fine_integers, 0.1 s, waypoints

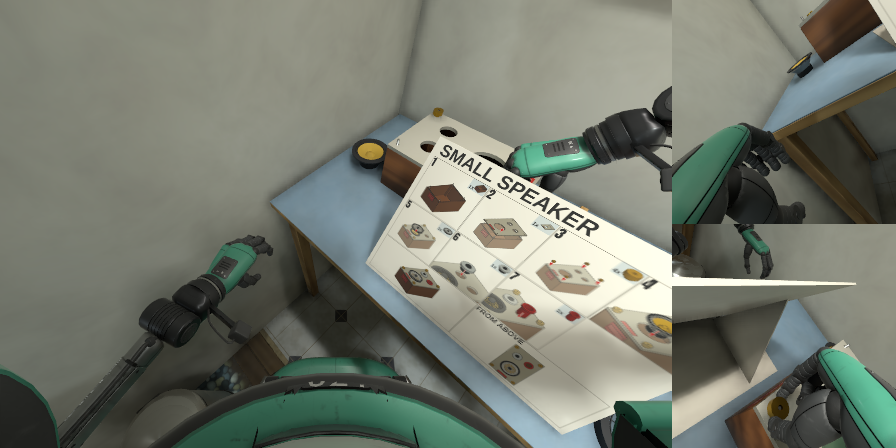R 426 -337 152, 0 -1 -100, 30 95 -1, 11, tips 13 28 124, 16 62 126, 7 45 70, -10 42 62, -22 41 56. L 369 166 -6, 39 -15 -91, -84 35 -41, 46, tips 15 -17 124, 21 -77 125, 4 -77 125, -13 -77 121, -27 -79 109. Base. Head 0 50. Camera 122 -10 527, 56 1 -83, 0 -100 -1
42582,-33728,15163,4758,31040,-94,1063,1349,2779,12424,1613,6218,12606,671,4466,7002,-979,4213,6207,-2158,4098,5584,36913,16594,-572,-15899,23694,-5031,4552,1516,-1676,12419,2110,-7735,12491,393,-7719,12545,-1263,-7722,12146,-2734,-7930,10939,0,0,0,-15,8721

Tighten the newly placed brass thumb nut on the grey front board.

42566,-33767,15179,4868,31026,-132,1624,600,2538,12402,2367,6488,12578,671,4460,6922,-986,4211,6132,-2089,4105,5507,36888,16602,-644,-15715,23812,-5097,4584,1524,-1660,12419,2120,-7799,12569,445,-7759,12541,-1260,-7727,12143,-2776,-7896,10898,37,23,3,-49,8651
